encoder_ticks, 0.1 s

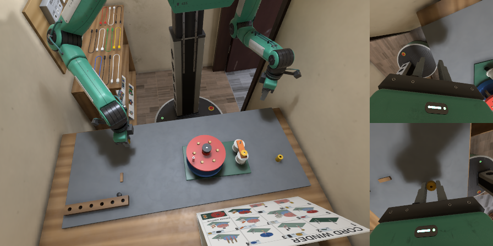R joints -4 49 -25 101 -138 76 124, 395 -403 62, 0 1 -100, -99 15 0, 24. L joints -17 2 0 123 2 -106 55, 338 259 132, 0 0 -100, 82 -58 0, 35. Torso joints 847. Base. Camera 872 -260 851, -54 14 -83, 24 97 0
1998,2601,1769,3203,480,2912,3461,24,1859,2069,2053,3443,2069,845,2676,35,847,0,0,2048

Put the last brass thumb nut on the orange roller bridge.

2060,2567,1711,3233,454,2970,3420,12,1859,2069,2053,3443,2069,845,2676,35,847,0,0,2048
